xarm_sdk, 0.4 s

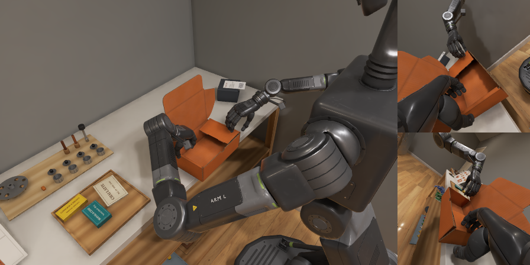R 419 -147 902, 18 32 -93, 33 87 37, 51, tips 15 14 125, 21 80 125, 4 80 125, -12 81 122, -27 82 109. L 477 117 937, 13 -3 -99, -4 100 -4, 53, tips 15 -13 124, 21 -81 125, 4 -81 125, -13 -82 121, -28 -84 109. Base. Camera -68 613 1639, 53 -56 -64, -75 -66 -5
right.set_servo_cartesian([418.6, -147.3, 901.6, 158.5, 3.0, 158.1])
right.set_gripper_position(453)
right.move_thumb(15.2, 13.7, 124.8)
right.move_index(21.2, 79.5, 125.4)
right.move_middle(4.3, 80.2, 125.3)
right.move_ring(-12.3, 80.6, 121.8)
right.move_little(-27.3, 82.2, 109.3)
left.set_servo_cartesian([477.2, 116.8, 937.0, -177.9, 7.2, -177.6])
left.set_gripper_position(470)
left.move_thumb(14.5, -13.0, 124.4)
left.move_index(21.2, -81.1, 125.4)
left.move_middle(3.8, -81.0, 125.5)
left.move_ring(-12.9, -81.7, 121.3)
left.move_little(-27.5, -84.2, 109.5)
base.move(0.0, 0.0, 0.0)

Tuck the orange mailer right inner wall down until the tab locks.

right.set_servo_cartesian([416.7, -151.9, 881.9, 161.5, 1.7, 158.2])
right.set_gripper_position(322)
right.move_thumb(15.8, 13.9, 124.3)
right.move_middle(3.7, 68.0, 126.1)
right.move_ring(-12.3, 81.0, 121.8)
right.move_little(-27.0, 83.0, 109.3)
left.set_servo_cartesian([486.4, 88.3, 935.8, -178.0, 13.9, -177.3])
left.set_gripper_position(592)
left.move_thumb(15.1, -5.8, 124.4)
left.move_index(21.2, -87.7, 125.4)
left.move_middle(3.7, -88.0, 125.5)
left.move_ring(-13.0, -88.1, 121.3)
left.move_little(-27.2, -88.5, 109.5)
base.move(0.0, 0.1, 0.0)
